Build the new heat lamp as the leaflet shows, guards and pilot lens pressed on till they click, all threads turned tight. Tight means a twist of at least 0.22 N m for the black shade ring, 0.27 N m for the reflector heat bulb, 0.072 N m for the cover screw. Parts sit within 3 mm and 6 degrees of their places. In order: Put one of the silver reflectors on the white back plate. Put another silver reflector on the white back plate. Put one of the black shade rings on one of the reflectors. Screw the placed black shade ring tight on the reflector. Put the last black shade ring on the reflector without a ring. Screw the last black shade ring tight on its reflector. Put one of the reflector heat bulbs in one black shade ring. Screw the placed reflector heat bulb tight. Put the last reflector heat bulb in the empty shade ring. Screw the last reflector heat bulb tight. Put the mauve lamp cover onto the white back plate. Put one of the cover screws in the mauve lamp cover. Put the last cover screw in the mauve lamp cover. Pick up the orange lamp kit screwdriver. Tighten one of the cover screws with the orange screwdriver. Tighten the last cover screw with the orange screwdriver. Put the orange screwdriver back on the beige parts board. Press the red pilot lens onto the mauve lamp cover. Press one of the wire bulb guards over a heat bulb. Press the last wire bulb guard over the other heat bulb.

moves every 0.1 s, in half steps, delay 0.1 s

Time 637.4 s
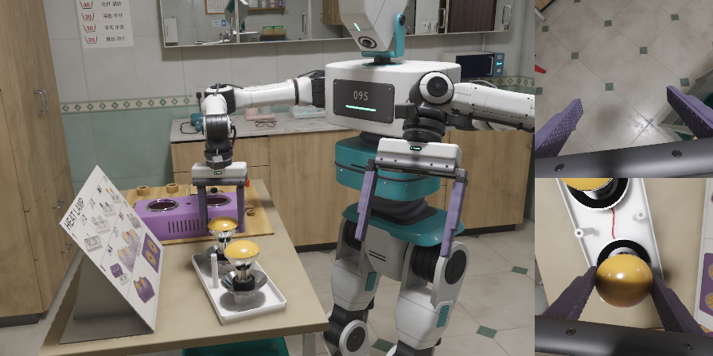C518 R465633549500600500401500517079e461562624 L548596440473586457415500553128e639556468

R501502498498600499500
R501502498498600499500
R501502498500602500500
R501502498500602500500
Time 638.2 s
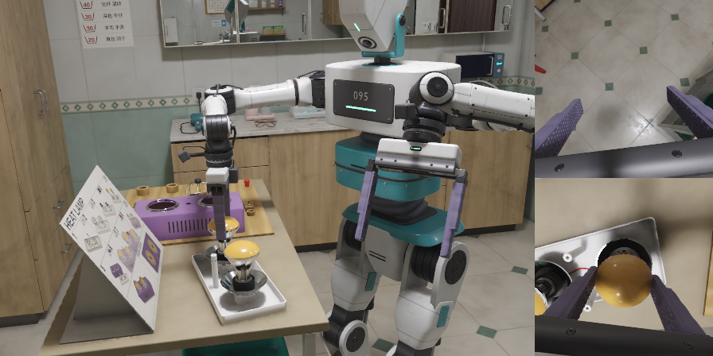C518 R465634549500600500525500597079e461563624 L548597440473586457415500553128e639556468

R500502500498600499500
R500502500499578502500
R500500500499552502500
R500500500498540499500
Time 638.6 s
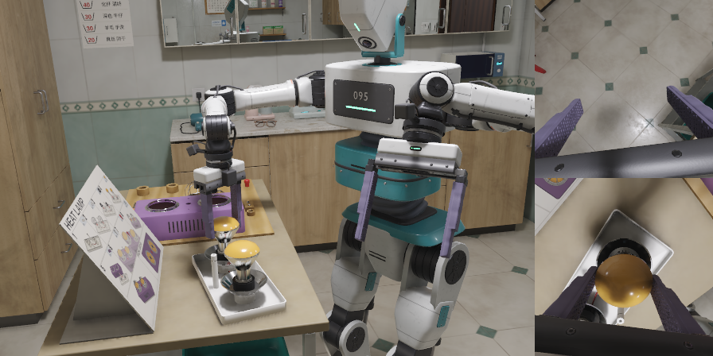C518 R465634549500600501575500566079e461563623 L548597440473586457415500553128e639556468

R500500500498538499500
R500500500499538502500
R500500500499536502500
R500500500499524502500
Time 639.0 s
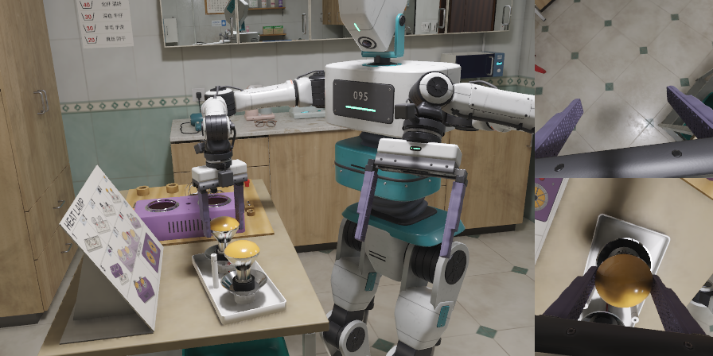C518 R465634549500600500589500546079e461564624 L548597440473586457415500553128e639556468

hold
hold
R500500500498504501510
hold
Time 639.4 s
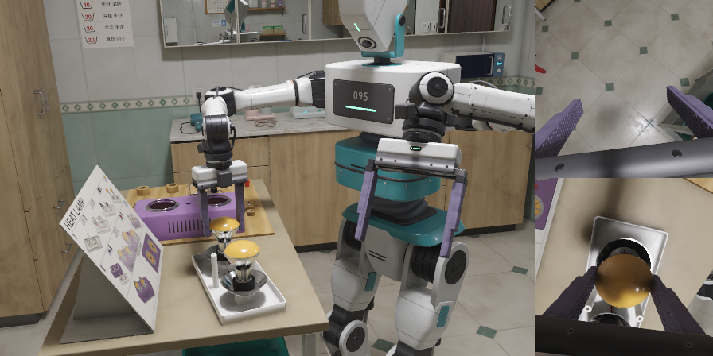C518 R465634549500600500591500541079e461564624 L548597440473586457415500553128e639556468

hold
hold
hold
hold
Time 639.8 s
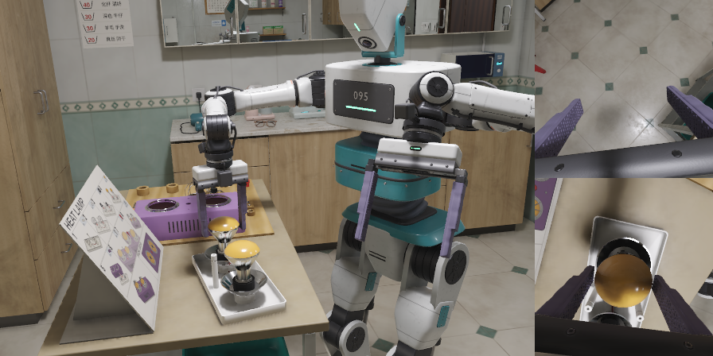C518 R465634549500600499592501539089e461564624 L548597440473586457415500553128e639556468

R500500500502458501500e500492500
R500500500502414501500
R498500499500400500500
R500500500500398500500
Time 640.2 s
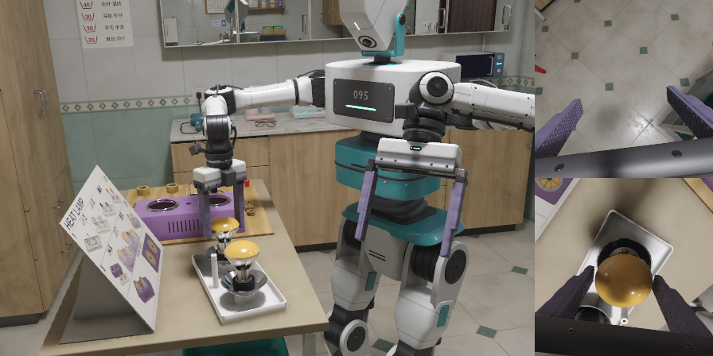C518 R465634549500600500560500580089e461563624 L548597440473586457415500553128e639555468

R500500500500398500500
R500500500500400500500
R500500500500400500500
R500496500500406500500
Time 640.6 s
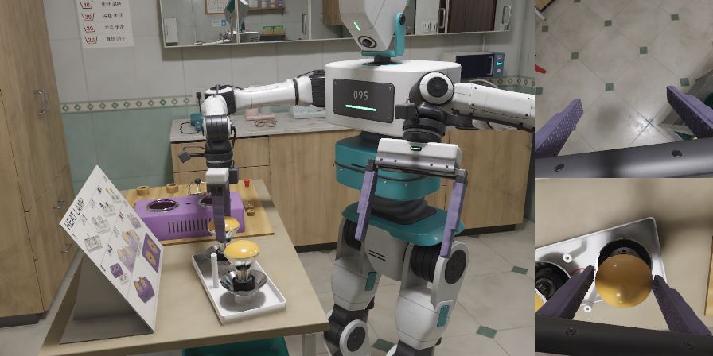C518 R465634549500600500497500600089e461563624 L548597440473586457415500553128e639556468

R500476500500442500500
R500452500500480500500
R500436500
R499434498499500502500
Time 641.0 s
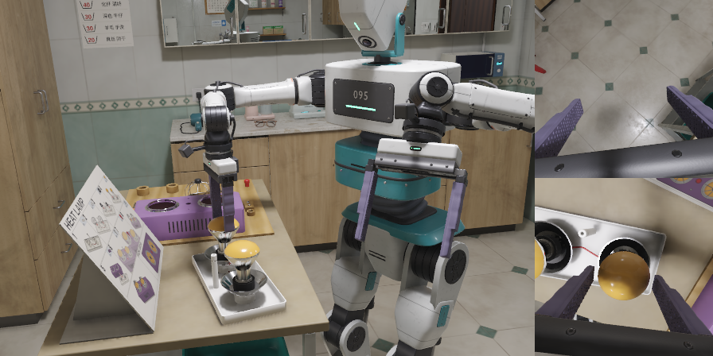C518 R465627549500600500461500592089e461560624 L548597440473586457415500553128e639555468

R482450489494492509500e500470500
R466468480489484518500e500476508
R457482474486480523500
R456492470484476523500
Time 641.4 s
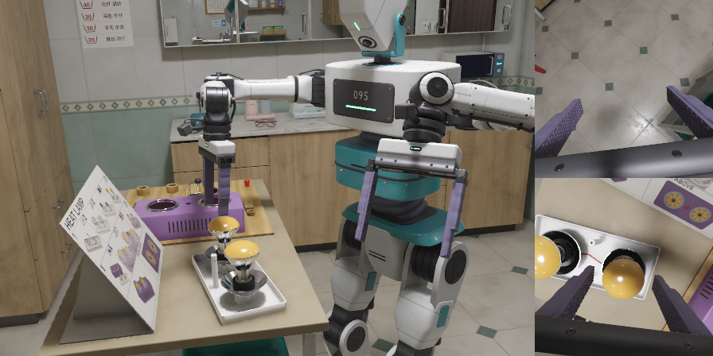C518 R460617546491599493454501589089e461554625 L548597440473586457415500553128e639556468

R457498466484476523500
R458504464483478524500
R458504462483476524500
R458502462484476523500
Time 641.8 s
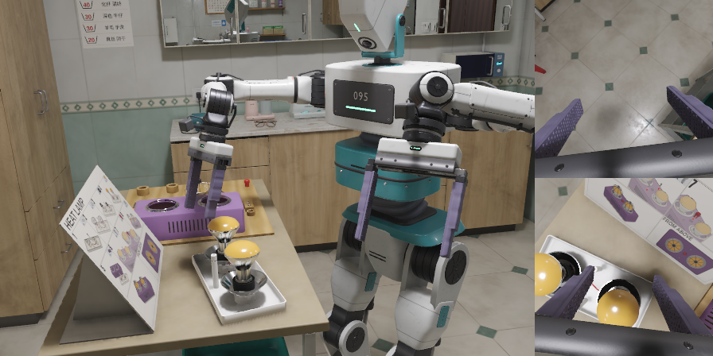C518 R451617538476594478438502578089e460555627 L548596440473586457415500553128e639556468

R460500464484478523500
R465500470487482519500
R480500482493490511500
hold
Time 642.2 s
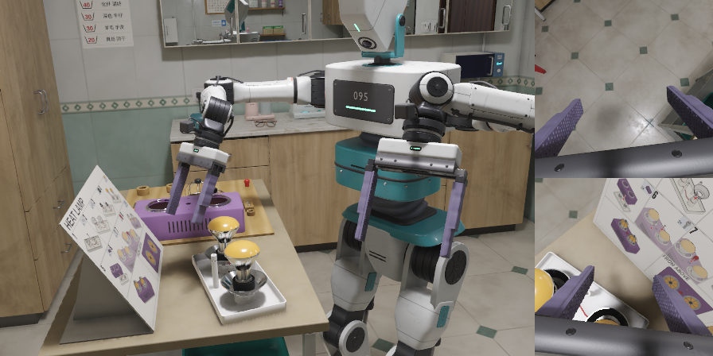C518 R442617531466587464426499568089e460557630 L548597440473586457415500553128e639556468

R500500500498500501500
hold
hold
B500500499
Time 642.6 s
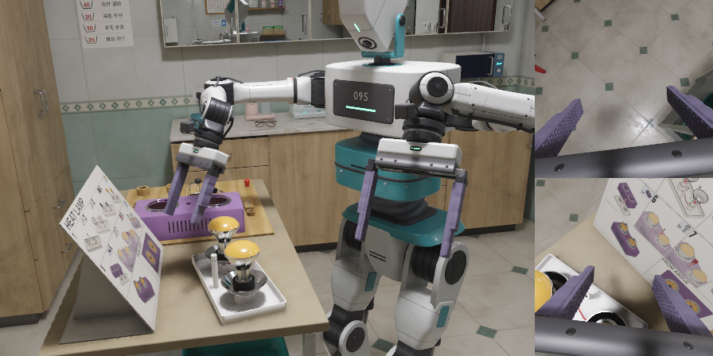C518 R442617531466586463426500568089e460558631 L548597440473586457415500553128e639556468

B500500492
B500500480
R499500502 L498500501 B500500466
B500500453
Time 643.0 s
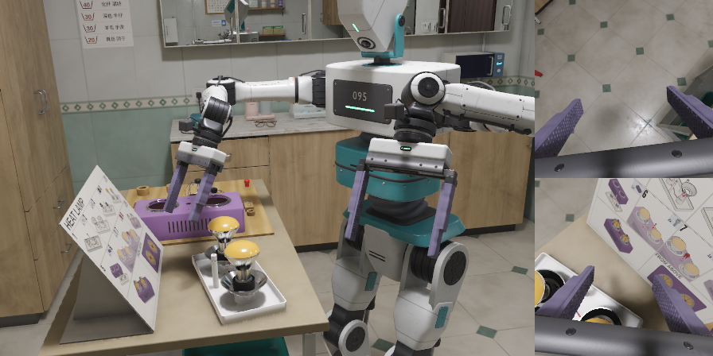C518 R440617537464587465429500571089e461558634 L541597441472586458417500556128e635556466

L498500501 B500500442
R499500502 L498500501 B500500435
B500500430
R499500502 B500500429
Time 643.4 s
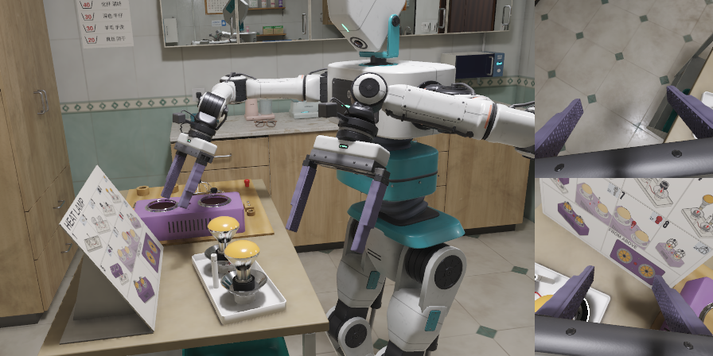C518 R431617569458586473446500584089e473558661 L509597454464586465431500573128e604556458

B500500431
B500500435
B500500442
B500500452
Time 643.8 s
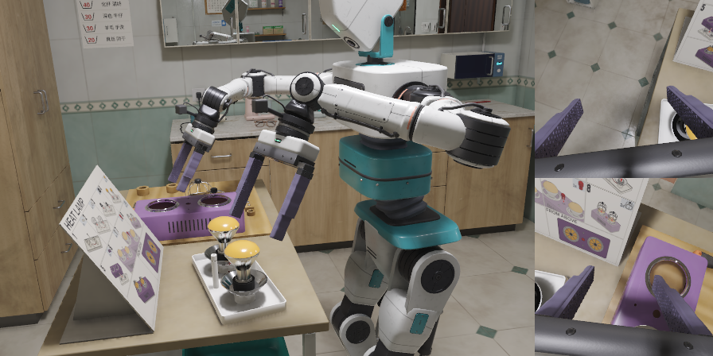C518 R428617597454586481462500592089e485558678 L485597470458586472445500584128e582556456

R501500498 B500500465
L501500498 B500500479
R499500498 L503500497 B500500492
R499500496
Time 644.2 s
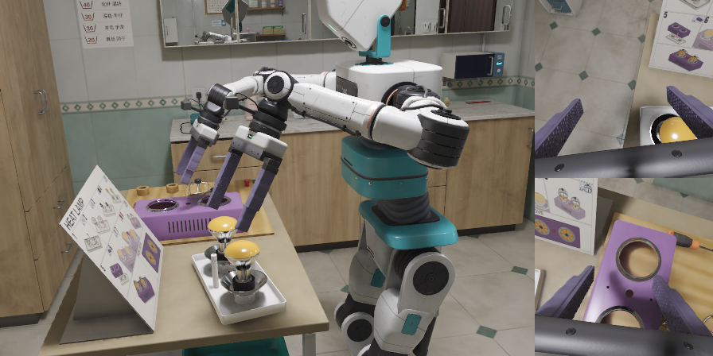C518 R429617612452586485471500596089e495558689 L474597480455586476454500589128e566556458

hold
hold
hold
R499504502502486499500
